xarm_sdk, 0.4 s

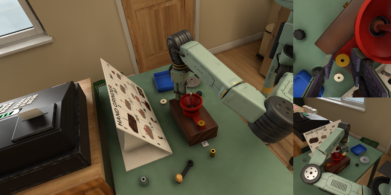R 593 -214 110, 0 0 -100, 84 54 -1, 34. Base. Camera 915 273 672, -23 -69 -69, -87 46 -17
arm.set_servo_cartesian([592.9, -213.7, 109.8, -179.7, 0.1, 122.4])
arm.set_gripper_position(240)
base.move(0.0, 0.0, 0.0)

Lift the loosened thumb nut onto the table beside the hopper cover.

arm.set_servo_cartesian([592.9, -213.8, 109.7, -179.7, 0.1, 122.4])
arm.set_gripper_position(0)
